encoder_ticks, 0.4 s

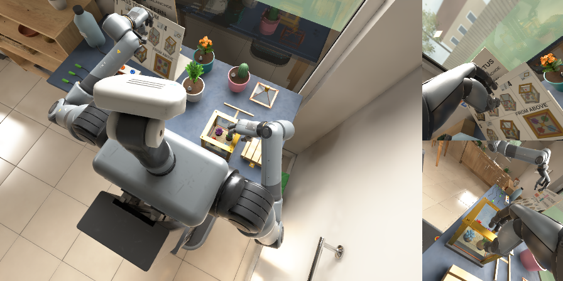R joints -7 28 -14 133 69 -90 -53, 357 -103 1016, -1 17 -99, -5 98 17, 36, tips 16 20 123, 26 73 125, 6 73 124, -13 40 65. L joints -7 53 9 123 27 -62 29, 554 447 1172, 32 15 -94, -93 -13 -34, 19, tips 16 -29 123, 25 -65 124, 6 -64 125, -13 -40 66. Torso joints 817. Base. Camera -16 -147 1924, 31 14 -94, 47 -88 3
1969,2368,1891,3565,2836,1020,1443,36,16,20,123,26,73,125,6,73,124,-13,40,65,1969,2650,2155,3449,2354,1348,2383,19,16,-29,123,25,-65,124,6,-64,125,-13,-40,66,817,0,0,2048

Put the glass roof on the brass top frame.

2013,2380,1988,3568,2876,1005,1485,36,16,20,123,26,73,124,6,74,124,-13,41,66,2029,2616,2032,3467,2288,1373,2395,54,16,-12,123,26,-82,124,6,-82,125,-13,-40,66,817,0,0,2048
